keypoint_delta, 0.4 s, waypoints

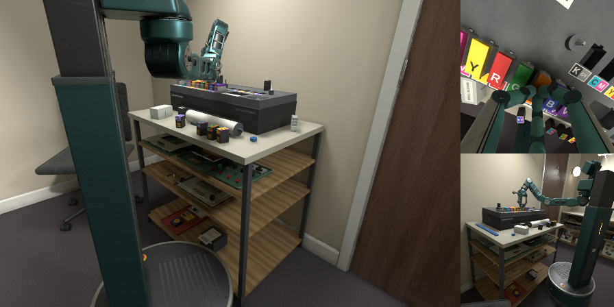R -99 132 1292, 0 100 1, 71 1 -70, 5, tips 0 -11 152, 10 6 151, -9 5 151. Base. Camera 1107, 1 38 92, 100 -2 0

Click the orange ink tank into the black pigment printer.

R501525502497499501503499494t500500500i500500502m499501502 B500500500
